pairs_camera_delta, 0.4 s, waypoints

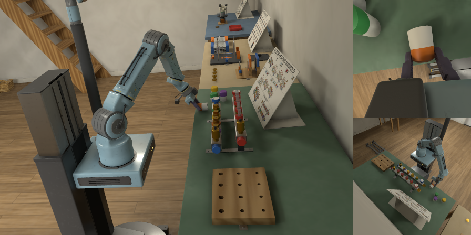R 122 -70 1802, 66 70 27, -12 45 -89, 40. Base. Camera 1591, -11 -89 -44

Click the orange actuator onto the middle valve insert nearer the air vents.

position x=-4 y=-17 z=-12 rotation rx=+0.0 ry=+0.0 rz=-0.1 grip=-10 | base forward=+0 left=+1 turn_left=+0.0
